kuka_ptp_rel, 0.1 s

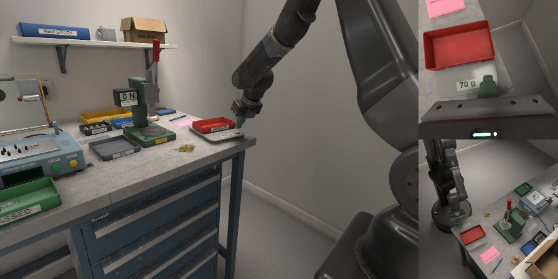R joints 16 46 81 -1 25 1, 653 -239 55, 45 -13 -88, -28 -96 0, 0. Torso joints 491. Camera 105 428 324, 69 -63 -37, -67 -74 2

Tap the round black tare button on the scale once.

PTP_REL {A1 -0.13, A2 0.66, A3 -0.11, A4 -0.16, A5 -0.55, A6 0.26}
